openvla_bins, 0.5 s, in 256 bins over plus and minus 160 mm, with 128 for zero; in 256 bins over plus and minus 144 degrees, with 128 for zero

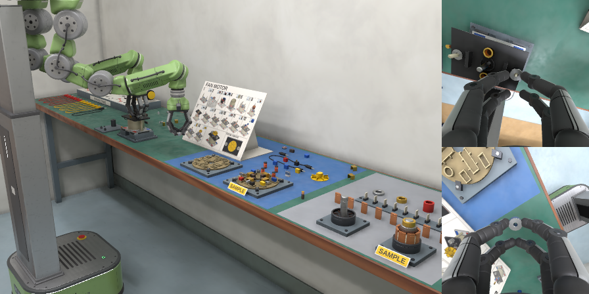R -177 -67 1967, 1 95 30, -99 5 -14, 17, tips 18 -16 147, 18 16 146, -18 6 143, -18 -6 143. L -390 -157 2195, 2 95 32, 82 17 -55, 17, tips 18 15 146, 18 -18 148, -18 -16 147, -18 15 147. Base. Camera 641, -2 -95 -30

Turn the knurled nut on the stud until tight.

128 128 128 128 128 128 4 128 128 128 128 128 128 128 128 128 128 128 128 136 125 124 128 97 118 34 128 128 128 128 134 126 128 128 128 128 128 128 128 128 128
